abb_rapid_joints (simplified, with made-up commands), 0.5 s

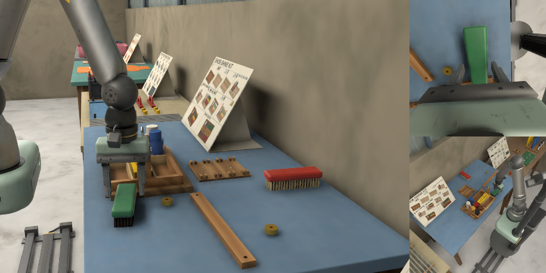R joints 19 21 -9 136 8 24 65, 350 -158 54, 0 0 -100, -99 16 0, 63. Torso joints 517. Base. Camera 286 -1065 441, 26 92 -28, 96 -27 0
MoveAbsJ [18.7,20.6,-9.3,135.7,8.2,24.3,64.6], v10, fine, tool0;
g_MoveTo 62.9;
Set_torso [517.3];
Set_base [0.0,0.0,0.0];

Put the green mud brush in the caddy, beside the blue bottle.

MoveAbsJ [19.1,22.1,-8.8,135.8,8.8,22.7,64.0], v20, fine, tool0;
Set_base [0.0,0.2,0.0];
